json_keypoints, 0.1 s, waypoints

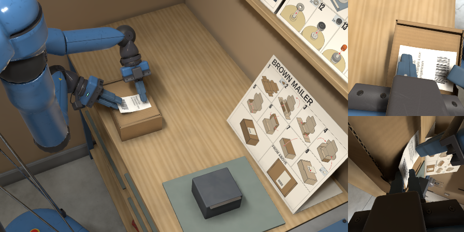R 449 -93 96, 47 -73 -50, 46 -28 84, 13. L 527 -147 91, -25 -53 -81, -85 52 -8, 0. Base. Camera -300 -894 1255, 53 39 -75, 60 -80 1
{"right": {"points": [392.5, -5.4, 156.0, 441.3, -87.9, 81.8, 456.7, -97.2, 109.8]}, "left": {"points": [556.9, -84.1, 188.8, 518.4, -142.1, 90.5, 535.4, -152.5, 92.0]}, "base": [0.0, 0.0, 0.000]}

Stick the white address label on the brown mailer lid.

{"right": {"points": [362.5, -18.6, 168.1, 411.4, -100.8, 93.7, 426.8, -110.2, 121.7]}, "left": {"points": [556.0, -82.8, 183.4, 518.3, -140.9, 84.9, 535.6, -151.2, 86.4]}, "base": [-0.1, -0.1, 0.000]}
